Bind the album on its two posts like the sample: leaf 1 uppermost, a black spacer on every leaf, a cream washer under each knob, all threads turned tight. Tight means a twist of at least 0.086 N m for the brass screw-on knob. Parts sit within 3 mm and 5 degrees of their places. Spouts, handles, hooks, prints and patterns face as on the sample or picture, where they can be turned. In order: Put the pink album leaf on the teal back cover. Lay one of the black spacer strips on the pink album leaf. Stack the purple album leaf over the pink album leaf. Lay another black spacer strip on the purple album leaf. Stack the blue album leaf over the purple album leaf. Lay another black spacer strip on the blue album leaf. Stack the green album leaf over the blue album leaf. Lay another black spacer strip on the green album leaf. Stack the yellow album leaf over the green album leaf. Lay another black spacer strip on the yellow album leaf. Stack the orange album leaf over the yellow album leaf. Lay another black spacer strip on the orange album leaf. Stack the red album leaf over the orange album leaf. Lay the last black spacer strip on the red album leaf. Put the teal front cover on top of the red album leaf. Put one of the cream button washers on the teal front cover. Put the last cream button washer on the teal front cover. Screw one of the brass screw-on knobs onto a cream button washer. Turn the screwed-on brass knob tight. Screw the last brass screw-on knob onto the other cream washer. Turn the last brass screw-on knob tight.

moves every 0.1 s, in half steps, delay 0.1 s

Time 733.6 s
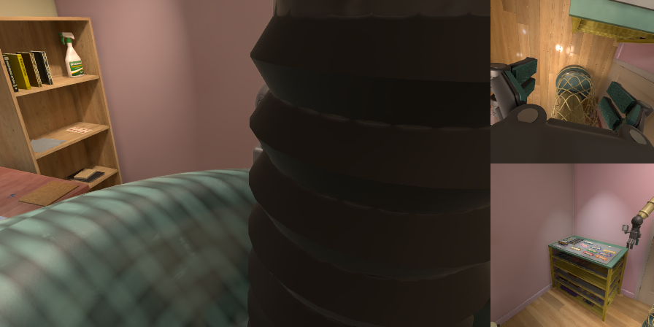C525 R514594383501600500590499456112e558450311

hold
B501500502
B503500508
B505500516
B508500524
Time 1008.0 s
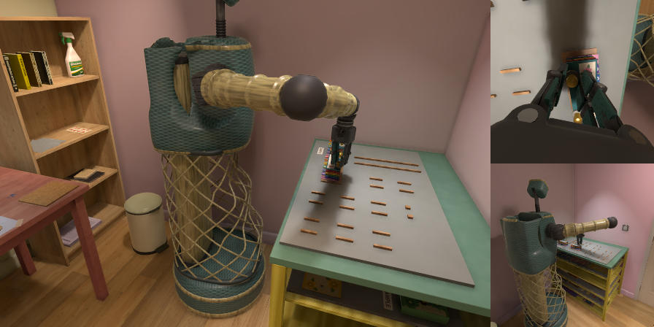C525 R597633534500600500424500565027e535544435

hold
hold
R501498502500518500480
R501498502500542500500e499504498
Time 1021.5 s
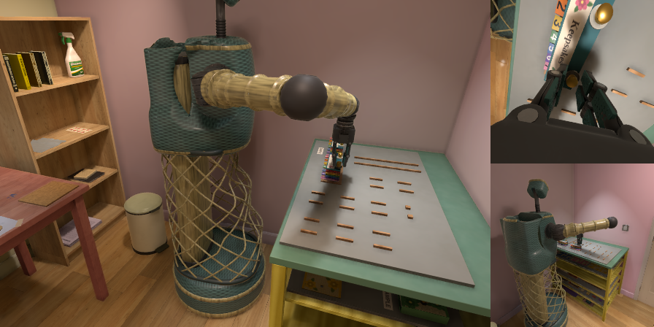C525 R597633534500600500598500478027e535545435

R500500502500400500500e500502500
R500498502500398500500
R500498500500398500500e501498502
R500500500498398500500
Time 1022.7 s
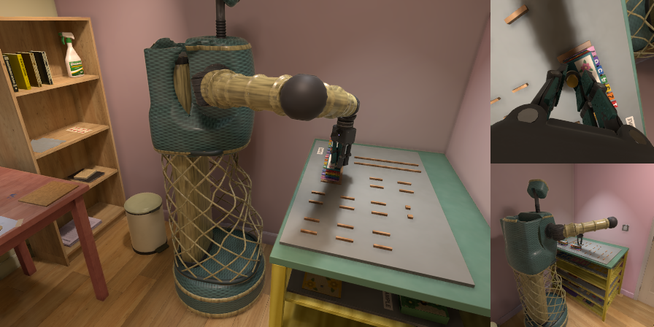C525 R597633534500600500446500584027e535544435

R500500500500462500500
hold
hold
R500500502
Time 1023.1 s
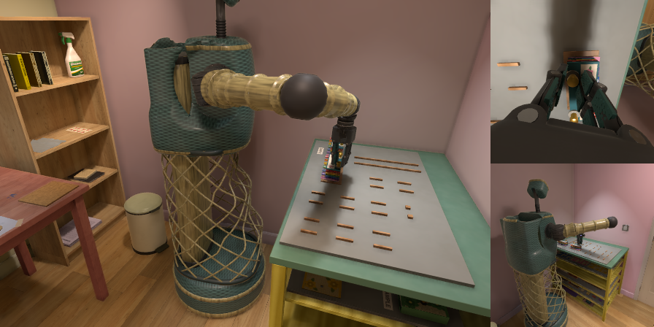C525 R597633534500600500421500561027e535544435

R500500502500508500480
R500500502500526500500e499504498
R500500500500550500500
R500500500500578500500e500502500
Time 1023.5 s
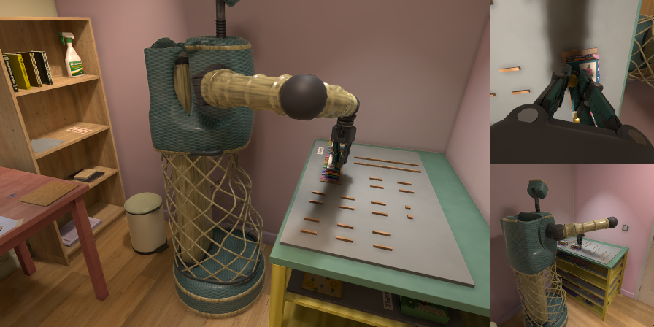C525 R597633534500600500430500571016e535544435

R500500500500596500500
R500500500500600500500e500502500
R500500500500600500500e500506500
R500500500500602500500
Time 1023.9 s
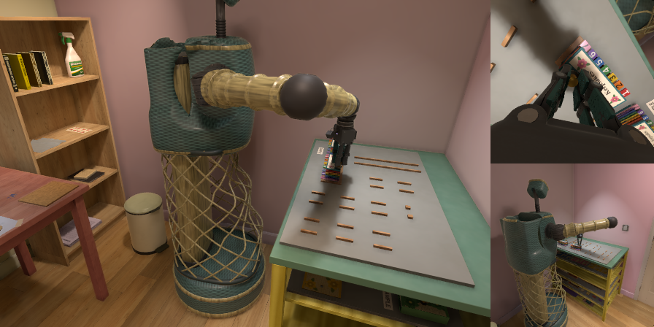C525 R597633534500600500492500600016e535544435

R500500500500602500500e499502498
R500500500500602500500
R500500500502602500500e501504502
R500500500502602500500e497506497
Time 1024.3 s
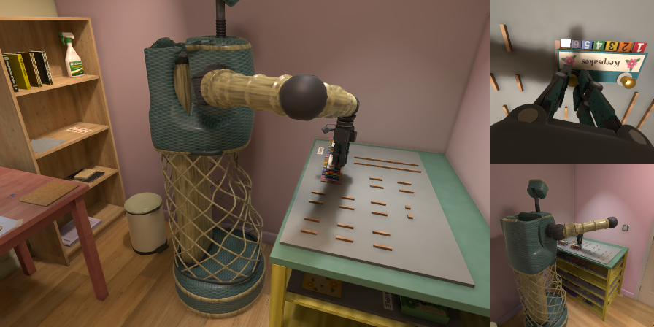C525 R597633534500600500563500578016e535544435

R500500500500600500500
R500500500500600500500e500504500
R500500502500602500500
R500500500500602500500e500500500
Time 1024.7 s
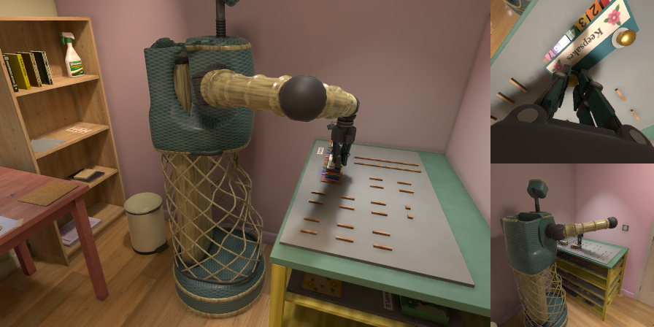C525 R597633534500600500599500513016e535545435

R500500500500602500500e500504500
R500500500500602500500
R500500500502600500500e501502502
R500500500502600500500e501506502
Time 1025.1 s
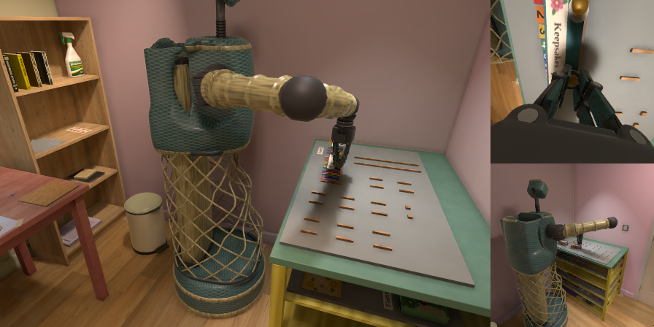C525 R597633534500600500581500441016e535545435

R500500500500602500500e499504498
R500500500500602500500
R500500500500602500500e500502500
R500500500500602500500
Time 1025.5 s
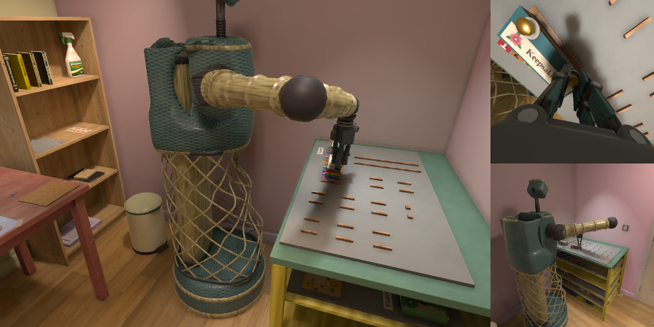C525 R597633534500600500519500402016e535545435

R500502500500590500500e499504498
R500502500500562500500
R500502500500542500500
R500500500500490500500e500500500
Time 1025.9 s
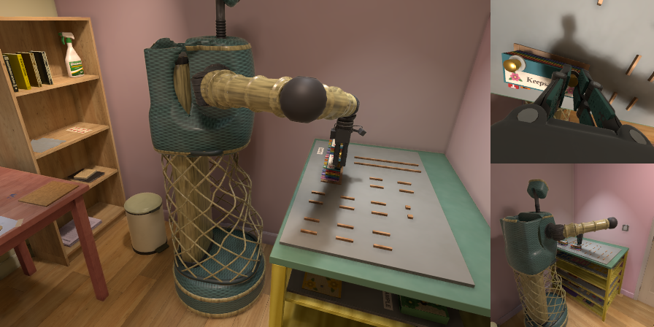C525 R597633534500600500463500407016e535545435

hold
hold
hold
hold
R500500500500518500500
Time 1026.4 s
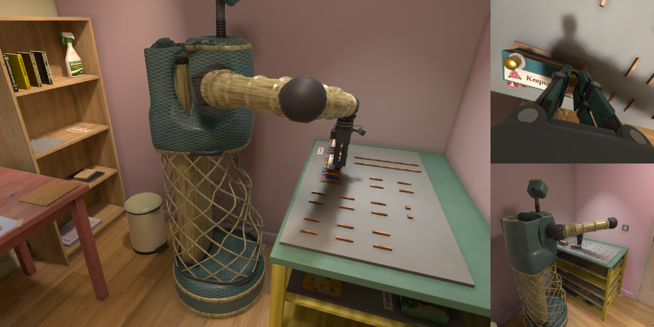C525 R597633534500600500470500405016e535545435

R500500500500536500500
R500500500500544500500e500502500
R500500500500542500500
R500500500500526500500
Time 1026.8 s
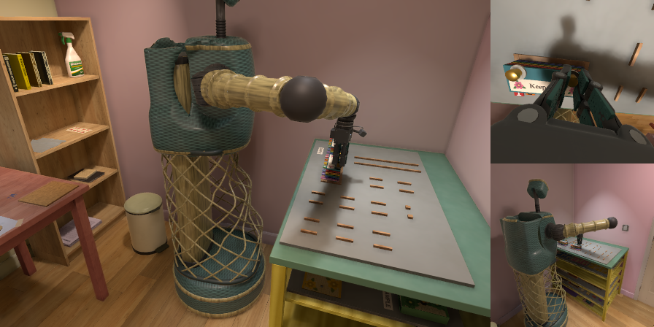C525 R597633534500600500451500413016e535545435

hold
hold
R500500500500502500529
hold
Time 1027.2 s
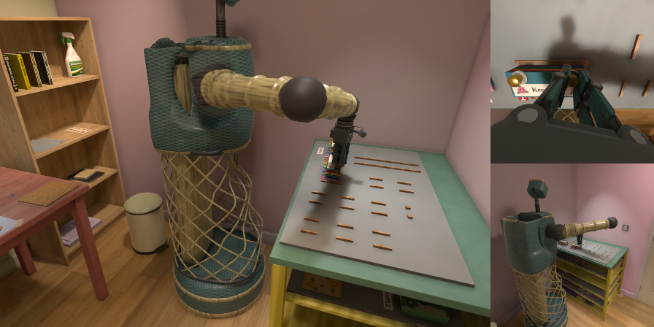C525 R597633534500600500442500419016e535545435

hold
hold
hold
hold
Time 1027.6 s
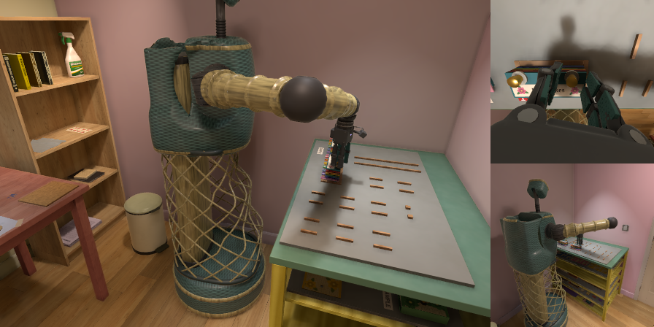C525 R597633534500600500441500419045e535545435

R500496502
R500486502
R500470500e494490499
R501446496e488480497
R500428490e478472490
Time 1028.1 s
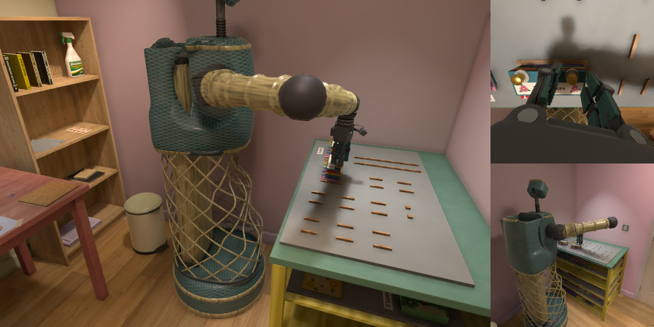C525 R597630534500600500441500419045e534544435

R501428471e467472486
R501442447e450482475
R505460423e438494468
R505476406e429504464
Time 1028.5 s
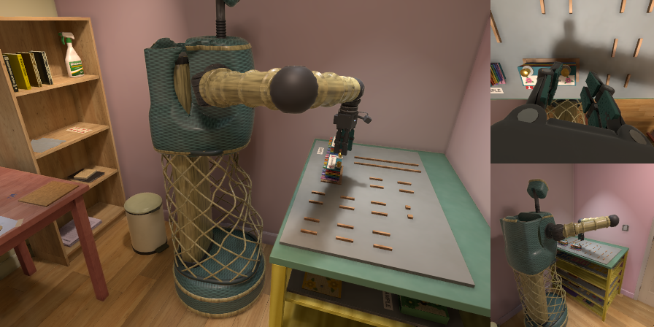C525 R598616527500600500441500419045e527539431

R506484402e428506466
R506486409e440508475
R504488435e455508481
R503494462
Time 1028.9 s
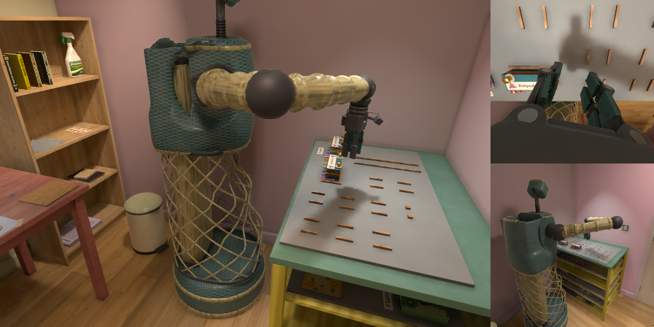C525 R599611507500600500441500419045e512540424

R502498484
R501498496
hold
hold
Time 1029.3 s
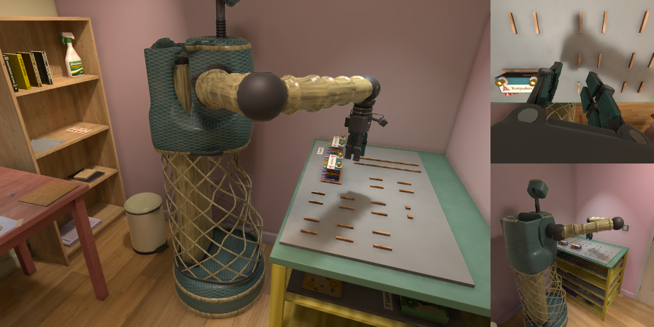C525 R599611501500600500441500419045e508541423

hold
hold
hold
hold
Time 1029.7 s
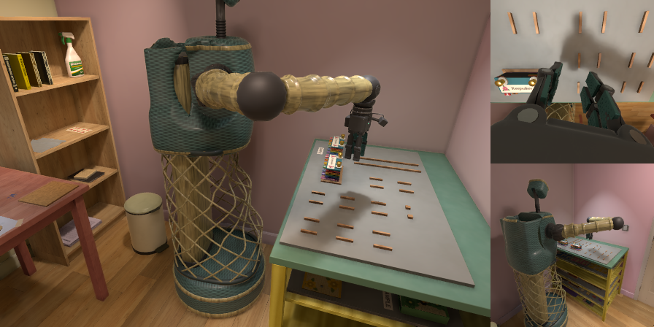C525 R599611501500600500441500419045e508541423

hold
hold
hold
hold
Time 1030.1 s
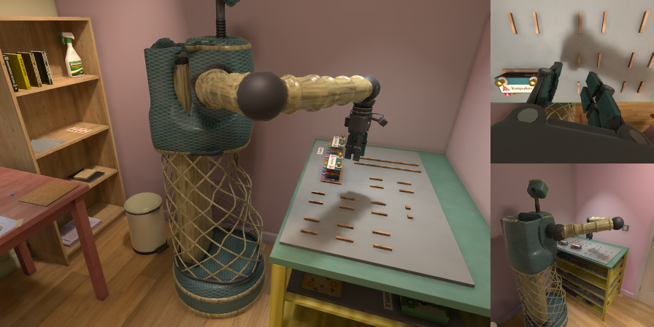C525 R599611501500600500441500419045e508540423

done
